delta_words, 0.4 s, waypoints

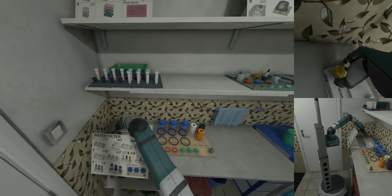R -275 778 661, 0 100 0, -55 0 83, 23, tips 12 20 124, 18 73 126, 6 44 72. Base. Camera 847, 0 50 86, 100 0 0

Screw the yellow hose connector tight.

R right 0 close 19t486514500i513486499m500500499 B500500500
